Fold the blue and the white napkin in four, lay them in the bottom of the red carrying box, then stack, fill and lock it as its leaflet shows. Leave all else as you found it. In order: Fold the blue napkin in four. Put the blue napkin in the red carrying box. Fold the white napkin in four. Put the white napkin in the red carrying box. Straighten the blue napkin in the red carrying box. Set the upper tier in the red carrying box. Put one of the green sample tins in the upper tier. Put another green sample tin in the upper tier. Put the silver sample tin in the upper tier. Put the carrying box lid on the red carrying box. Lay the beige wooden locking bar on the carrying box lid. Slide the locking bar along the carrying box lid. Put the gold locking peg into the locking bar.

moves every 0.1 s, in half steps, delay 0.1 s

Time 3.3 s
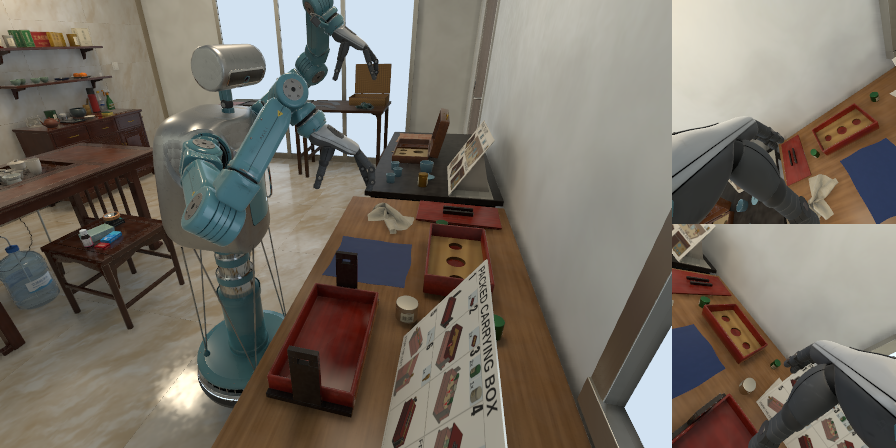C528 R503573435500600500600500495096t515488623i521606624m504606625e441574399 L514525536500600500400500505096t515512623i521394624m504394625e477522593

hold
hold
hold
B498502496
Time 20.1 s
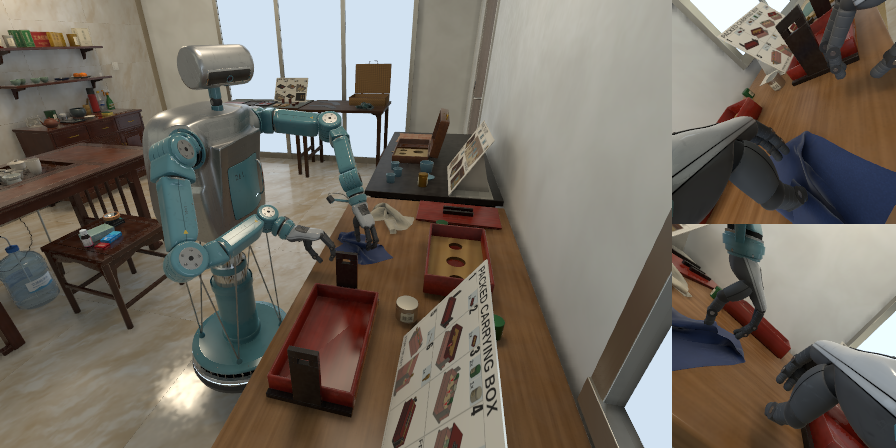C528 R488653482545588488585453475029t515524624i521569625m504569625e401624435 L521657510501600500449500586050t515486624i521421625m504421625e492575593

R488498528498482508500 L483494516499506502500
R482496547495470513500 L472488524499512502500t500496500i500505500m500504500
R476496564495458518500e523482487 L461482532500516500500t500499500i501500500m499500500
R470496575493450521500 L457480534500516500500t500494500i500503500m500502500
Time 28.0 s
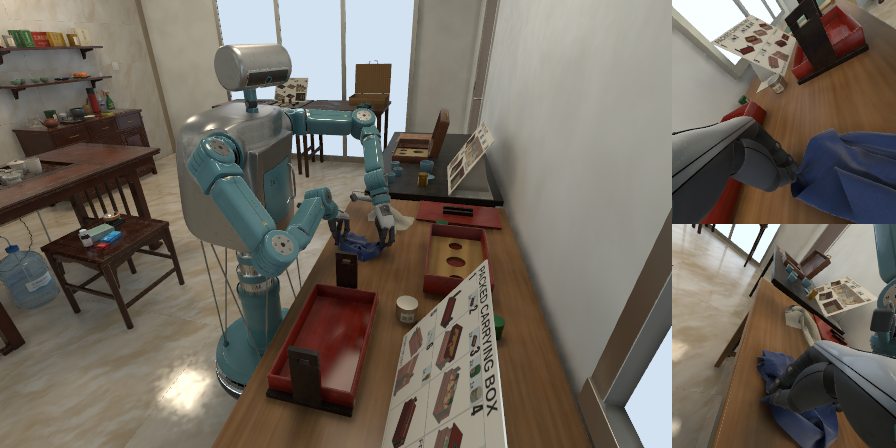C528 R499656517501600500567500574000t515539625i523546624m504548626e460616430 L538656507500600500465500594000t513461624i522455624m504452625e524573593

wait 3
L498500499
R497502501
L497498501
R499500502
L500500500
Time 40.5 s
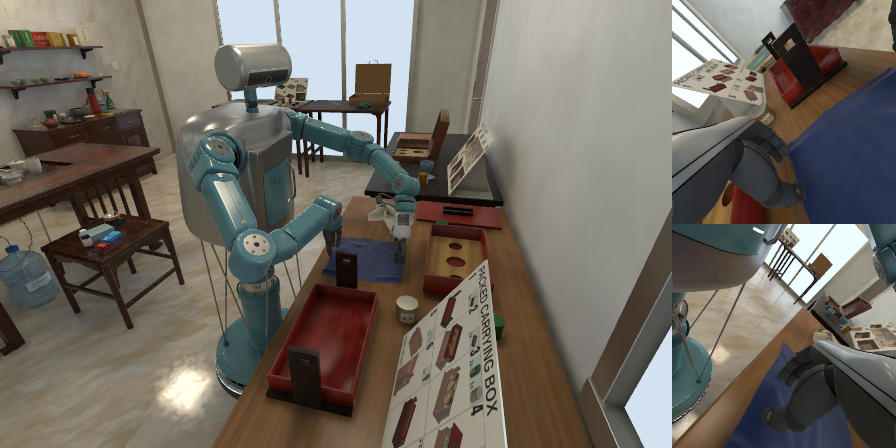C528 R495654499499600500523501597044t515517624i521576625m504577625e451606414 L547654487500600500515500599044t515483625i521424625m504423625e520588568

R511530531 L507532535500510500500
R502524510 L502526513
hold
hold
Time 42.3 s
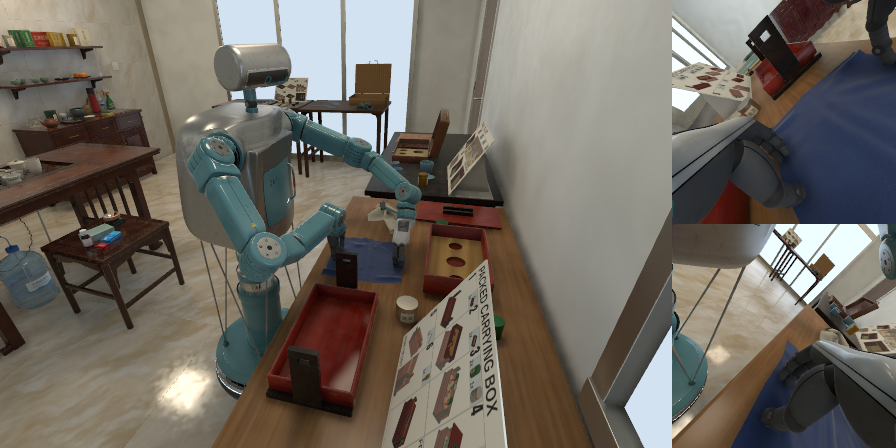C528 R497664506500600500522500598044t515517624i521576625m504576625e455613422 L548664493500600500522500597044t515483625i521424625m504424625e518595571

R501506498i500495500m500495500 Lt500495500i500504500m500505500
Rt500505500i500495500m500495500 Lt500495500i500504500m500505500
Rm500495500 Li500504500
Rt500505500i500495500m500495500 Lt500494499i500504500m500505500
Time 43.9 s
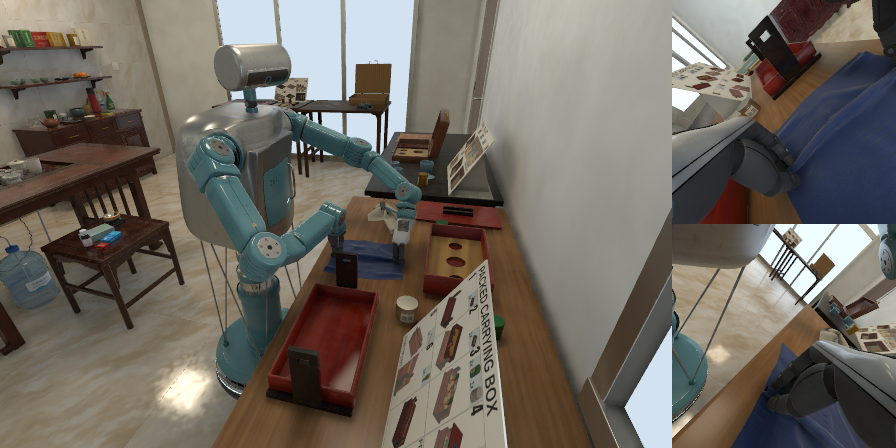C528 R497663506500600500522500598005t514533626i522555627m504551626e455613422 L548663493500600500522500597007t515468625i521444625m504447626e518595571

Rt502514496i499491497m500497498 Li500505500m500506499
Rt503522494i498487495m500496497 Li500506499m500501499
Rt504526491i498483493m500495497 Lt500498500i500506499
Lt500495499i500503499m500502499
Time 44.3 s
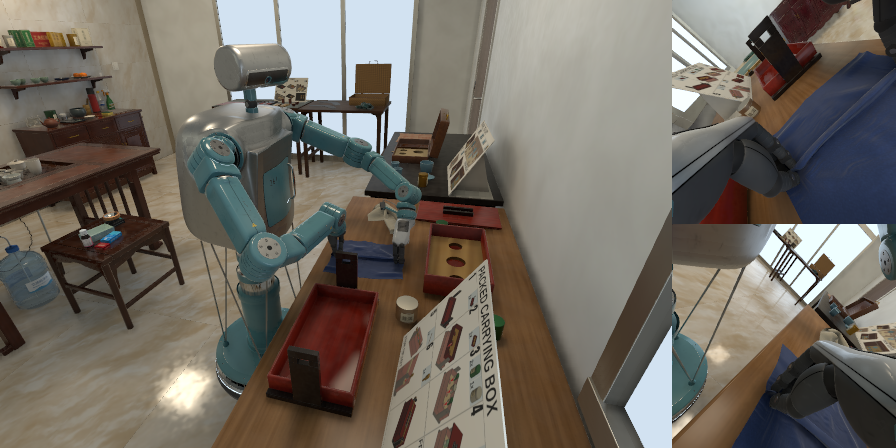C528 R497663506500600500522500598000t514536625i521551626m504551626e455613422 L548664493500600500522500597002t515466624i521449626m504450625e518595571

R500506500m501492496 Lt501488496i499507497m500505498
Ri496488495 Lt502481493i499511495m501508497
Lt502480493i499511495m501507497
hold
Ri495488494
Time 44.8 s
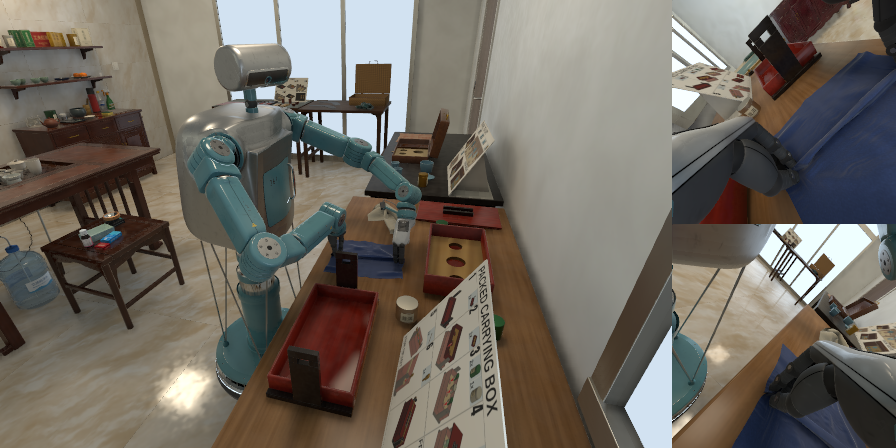C528 R497663506501600500522500598000t514536625i524549625m505552626e455613422 L548664493500600500522500597000t516465624i522451625m504451625e518595571

Rt503523491 Li498512495m500507497
hold
Ri499486494m500491496 Lt502480493
L499506502t502479493m501507497
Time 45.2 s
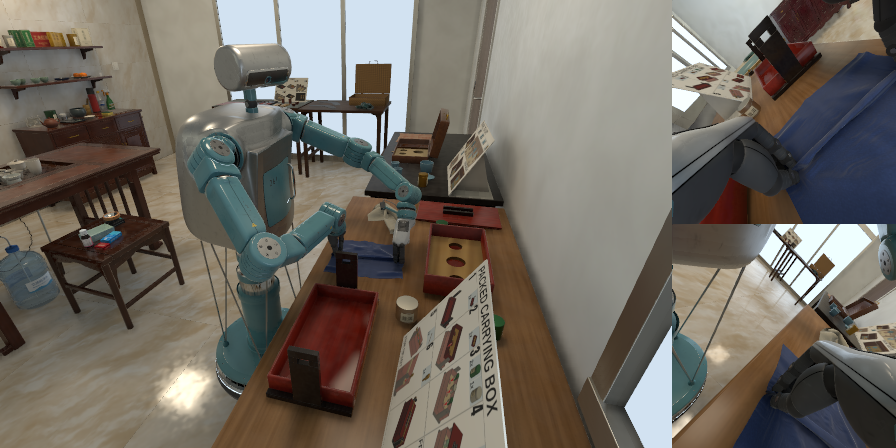C528 R497663506500600500522500598000t513537624i519550625m505552626e455613422 L548664493500600500522500597000t516465624i522451625m503452625e518595571

R500494500 L499494502i498512494
R501476498 L499478502
R501464498 L502464501t501478492i497513494m501508496
R500464500 L500462500i495511495
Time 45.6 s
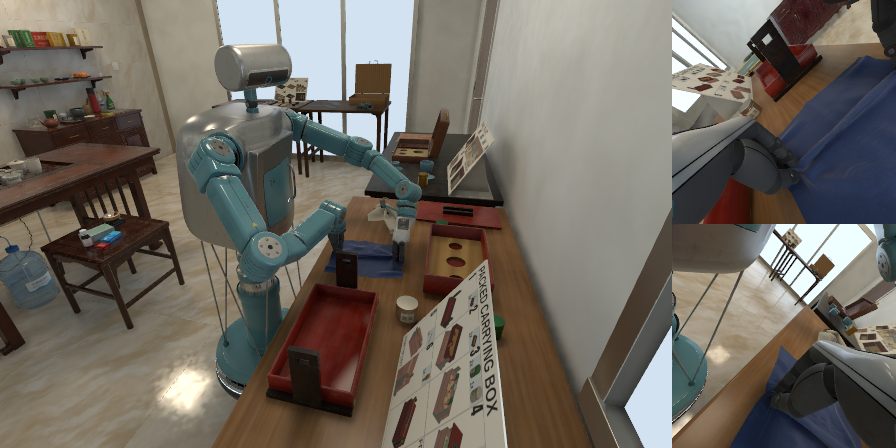C528 R497660505500600500522500598000t512537625i517551625m504551626e455612421 L548661493500600500522500597000t515464625i525452625m503452626e518594572

R499476502 L500476500
Li496511495
L502498501i500513495
hold
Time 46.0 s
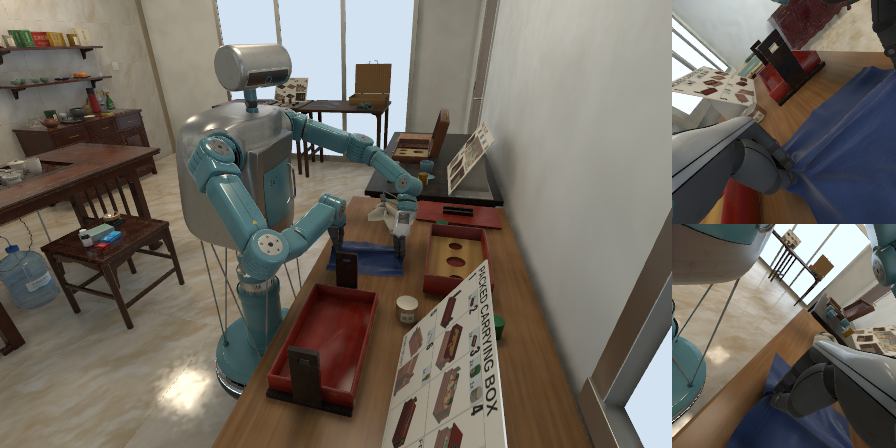C528 R497656506500600500522500598000t512537625i517551625m504551626e456610421 L548656493500600500522500597000t513463624i521451625m502452626e520591574

L500500500i499514494
hold
hold
Lt503478492i495511495
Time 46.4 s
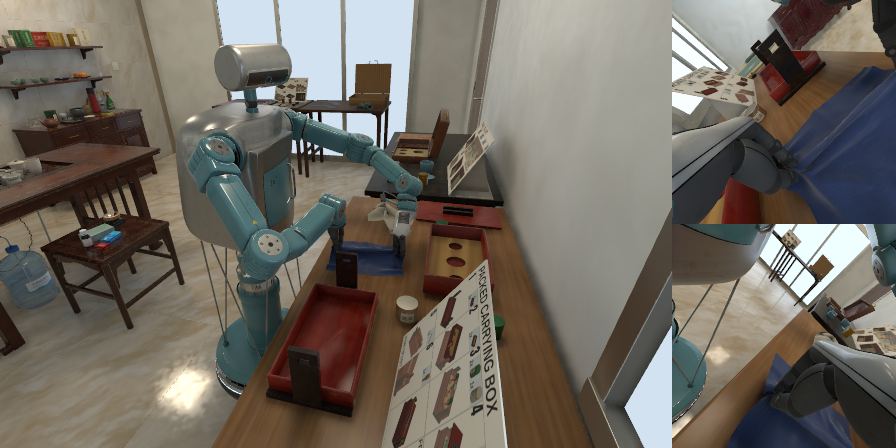C528 R497656506500600500522500598000t512537625i517551625m504551626e456610421 L548656493500600500522500597000t514464624i525454624m502452626e520591574

hold
hold
Li499513494
hold
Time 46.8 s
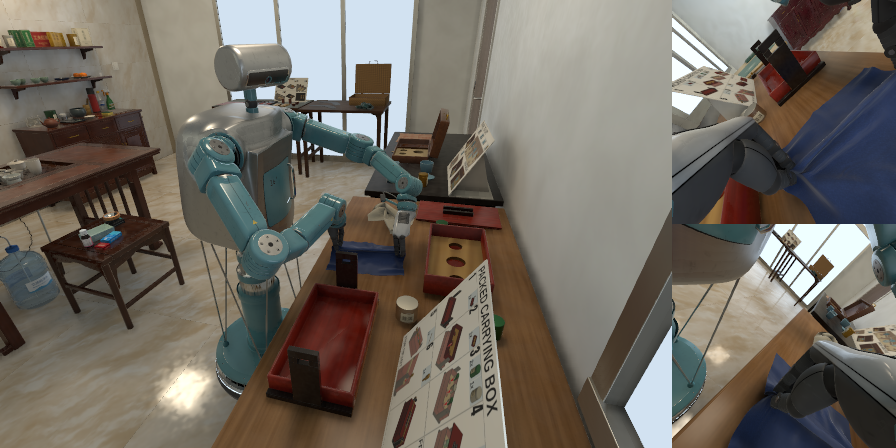C528 R497656506500600500522500598000t512537625i517551625m504551626e456610421 L548656493500600500522500597000t511463624i519452625m502451626e520591574

hold
hold
R500476496 L499476497
R499450488 L496450491
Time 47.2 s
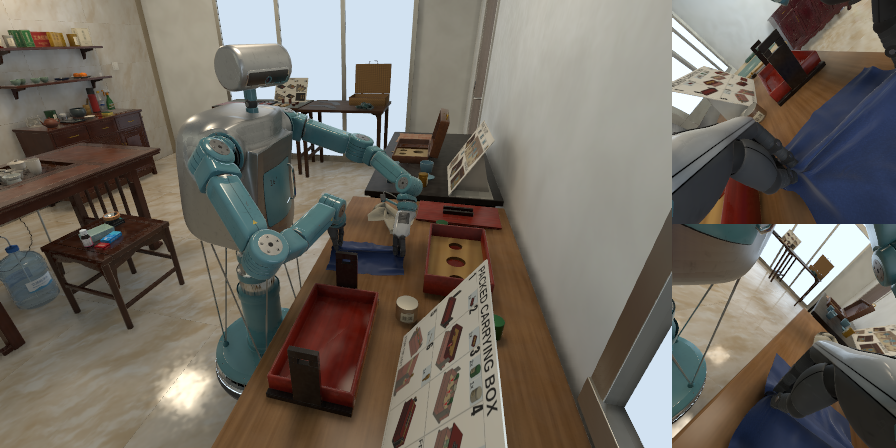C528 R497656506500600500522500598000t512537625i517551625m504551626e456610421 L548656493500600500522500597000t513463624i524453625m502451626e520591574

R497434471 L492430476
R493430458 L488428458e506456476
R490432450 L487432448500500500500i495511495
R489440452 L487440451
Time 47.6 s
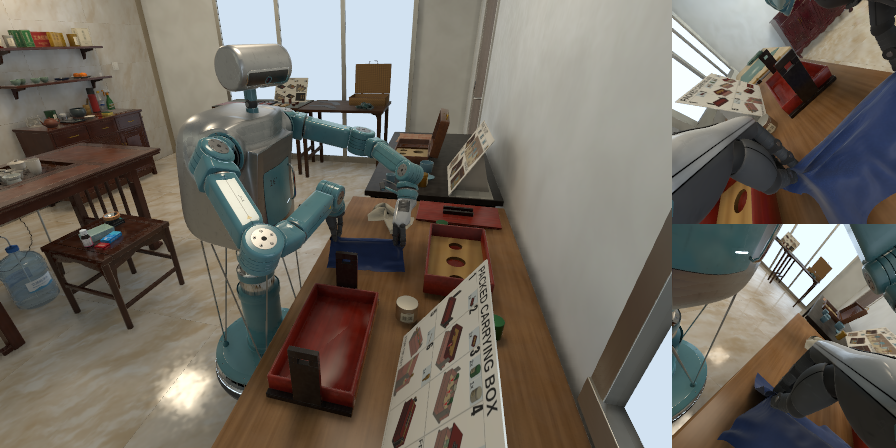C528 R496642499500600500522500598000t512537625i517551625m504551626e456604416 L546642487500600500522500597000t513463624i524453625m502451626e521584572

R489448456 L489446456i497513494
R490456463 L493456462
R494476477 L497476476
R499496493499500502500 L499496493498500499500
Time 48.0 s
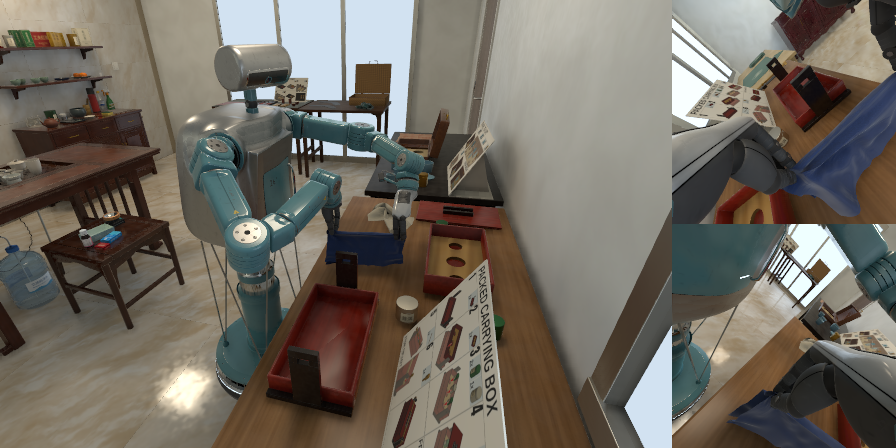C528 R494632490500600500522500598000t512537625i517551625m504551626e451597409 L544632478500600500522500597000t512462624i521452625m502451627e520578564

R505522512497500501500 L502522513497500501500
R507542526497500501500 L507542526497500501500
R507554538496500503500 L508556536495500502500
R509560543495500502500 L511558544e503532542
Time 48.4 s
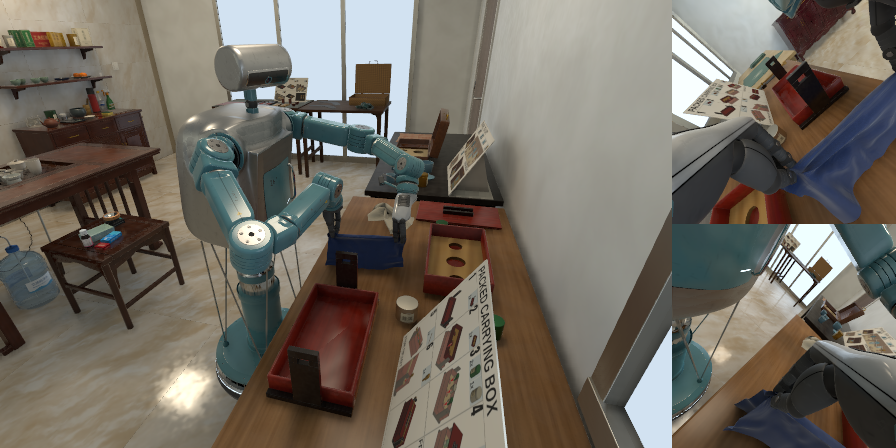C528 R494637493499600499522501598000t512537625i517551625m504551626e453598410 L545637481500600498522502597000t512462624i522452625m502451627e521580566

R511560553493500501500 L513560554495500502500e501534550
R513558561493500501500 L513560561492500503500e500538556
R516554569490500502500 L516556569490500502500
R517550576490500502500 L517550576490500502500
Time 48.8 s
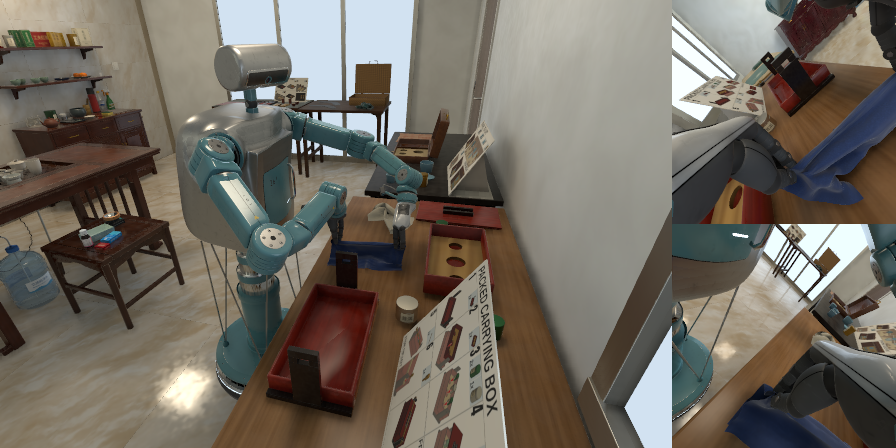C528 R497650504498600493522507597000t512537625i517551625m504551626e460606420 L547650492498600493522507597000t512462624i522452625m502451627e521588576

R517542579490500502500 L517542579492500503500
R516536578493500501500 L517536579492500503500
R517528576493500501500 L517528576492500503500
R516522574495500502500 L516524574494500503500e489514551
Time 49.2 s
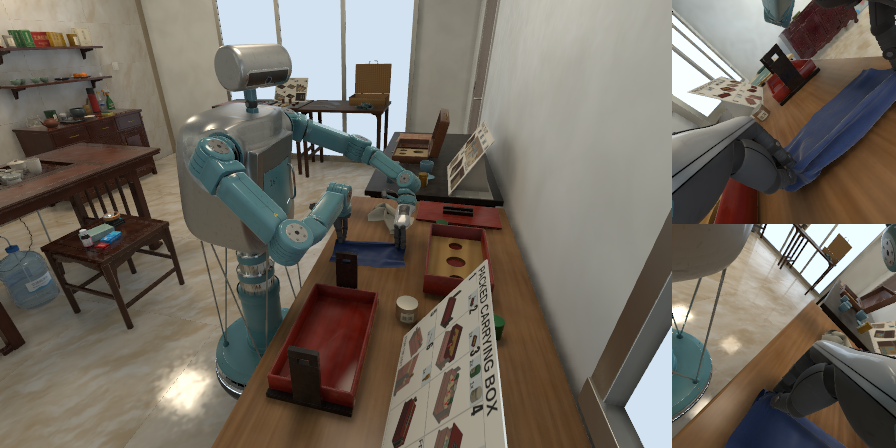C528 R501658521496599487521514597000t512537625i517551625m504551626e469612436 L551658508497599487522514597000t512462624i522452625m502451627e519596590

R514516564496500500500 L516518565495500502500e490506540
R512512551 L512514551
R507506531498500499500 L506506528
L502502510
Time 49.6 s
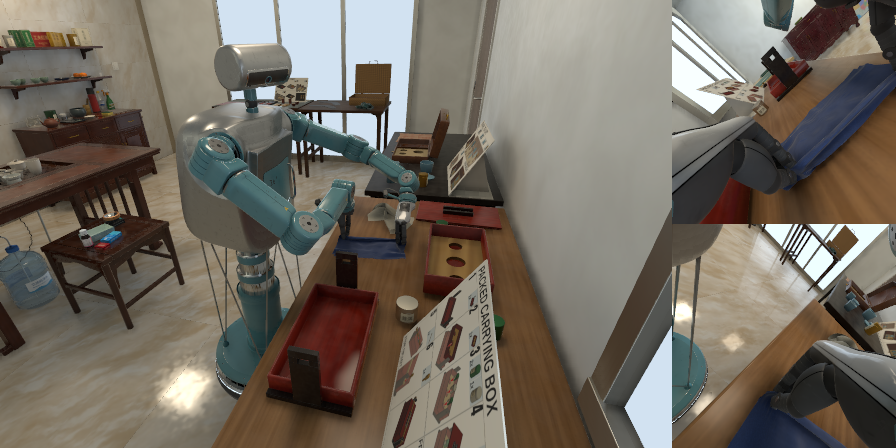C528 R503661533496599483521517596000t513536625i517550625m504551626e475613450 L554662521496599483521517596000t512462624i522452625m502451627e517598599

L502500501
hold
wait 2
Rt504519493i503489495m500495496 Lt505482494i498510496m502507496
Rt503503498i503503500m500508499 Lt504494497i499495500m501495498
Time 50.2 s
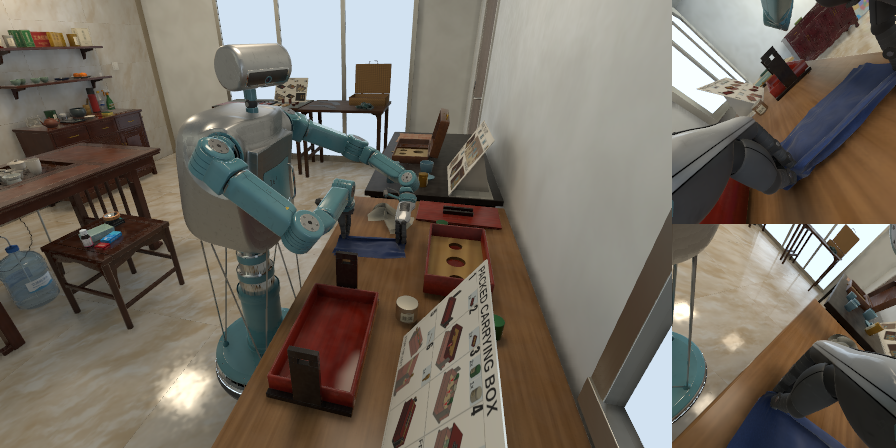C528 R504661534496598483521517596000t513536625i517550625m504551626e475613452 L554662521496599483521517596000t512462624i522452625m502451627e517598600

Rt502484500i503523501m500520500 Lt503508500i500485501m501489499
Rt501476500i501524500m500524500 Lt503514500i500481501m501485499
Rm500516500 Lt501515501i500483500m501487499
Rt500489500i500512499m500510499 Lt500508501i500491500m501490500
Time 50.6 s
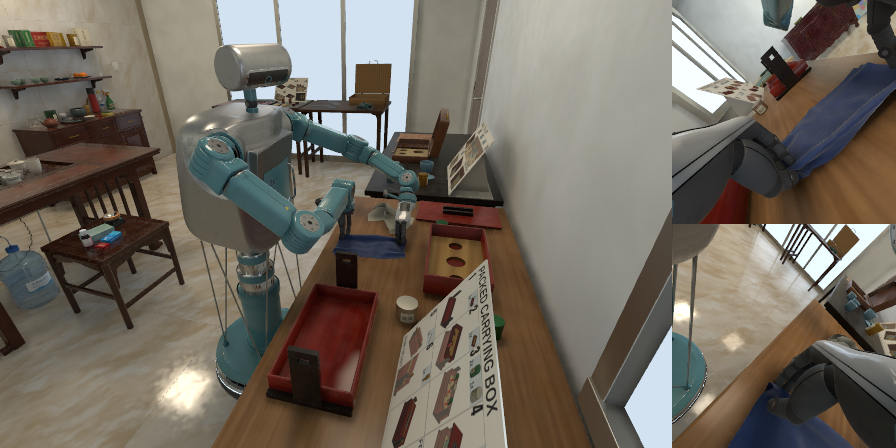C528 R503662534496598483521517596029t515525625i521568626m504569626e475613452 L554662521496599484521517596013t515468624i521439626m503441625e517598600

Ri500506500m500505500
hold
hold
hold
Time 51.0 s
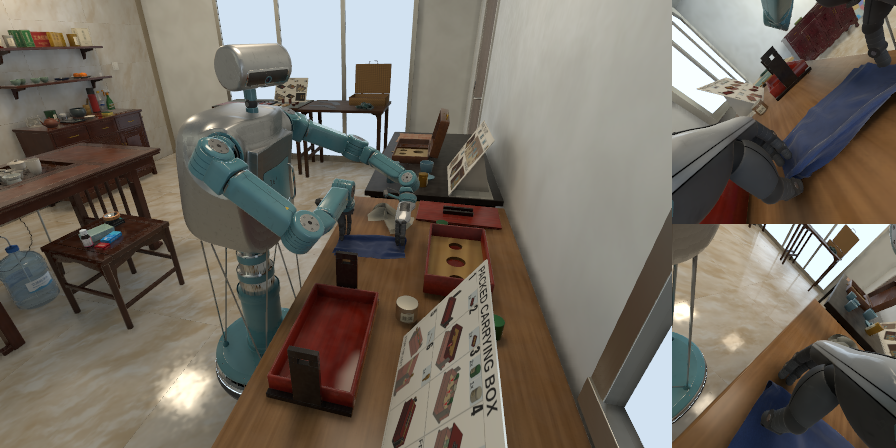C528 R504662533496598483521517596050t515514624i521579626m504579626e475613452 L554662521496599484521517596031t515476625i521430626m504431625e517598600

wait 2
R504490502 L499494502
R511472506 L502482505
R516456504501508498500 L503468511
R522450496502524496500 L506458514
R523460482504540497500 L513454523
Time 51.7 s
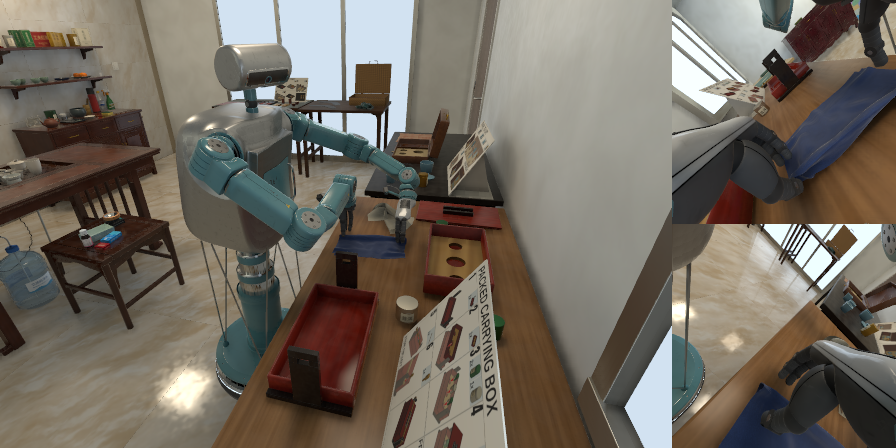C528 R505656534496599484523517596050t515514624i521579626m504579626e477611453 L554658522496599484521517596031t515476625i521430626m504431625e517597602

R517480471505550496500e487504468 L524458535
R511496465505556494500e477514466 L536466544
R510502464506556492500 L542474549
R510502464506556492500 L544480550
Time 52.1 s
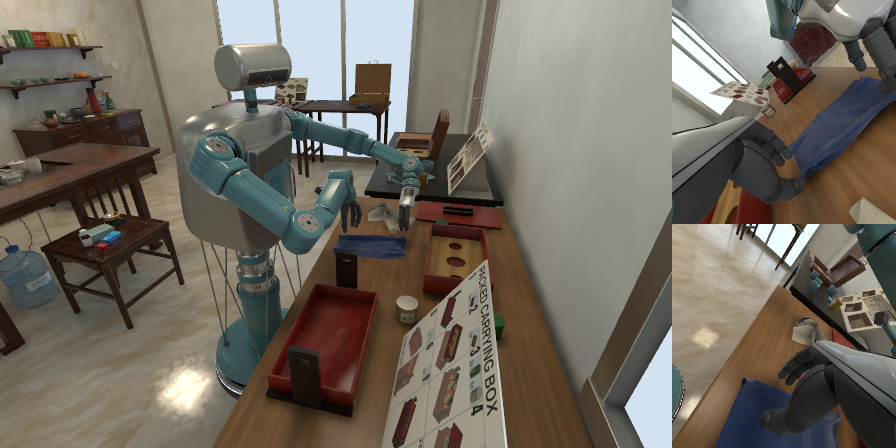C528 R509651529495599488554513583050t515514624i521579626m504579626e475612447 L559649529496599483521517596031t515476625i521430626m504431625e518592606

R510504464505558494500 L544484550
R510502463505558494500 L541484546
R510502463505558494500 L538484540
R508504463505556494500 L531488532500500500500
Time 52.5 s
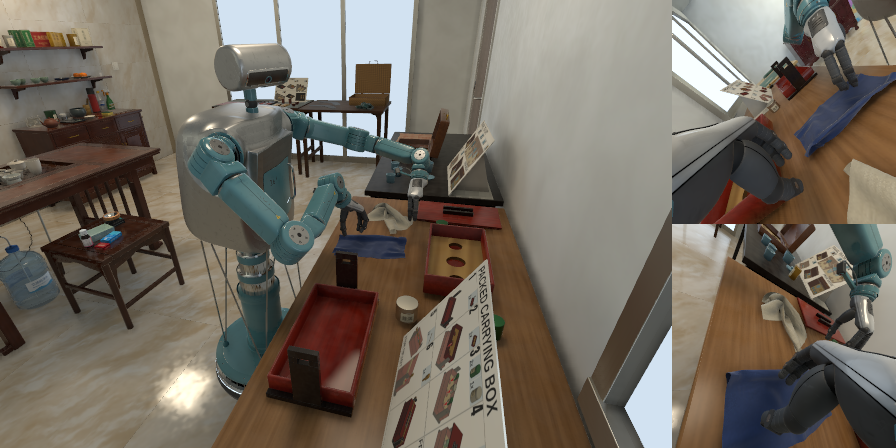C528 R511652522496600495584506554050t515514624i521579626m504579626e468617443 L568645540496598483521517596031t515476625i521430626m504431625e518590605

R509508466505552494500 L521492525
R507516474505540496500 L512496515
R503528486502524496500
R500528496e493508501 L502500501
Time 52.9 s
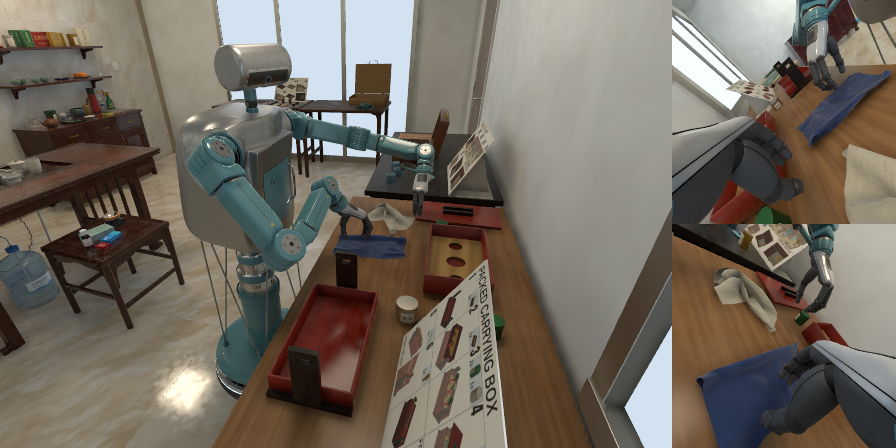C528 R513653515499600500598500520050t515514624i521579626m504579626e463622443 L573643545496598483521518596031t515476625i521430626m504431625e520589602

R500516500500502500500
hold
hold
hold
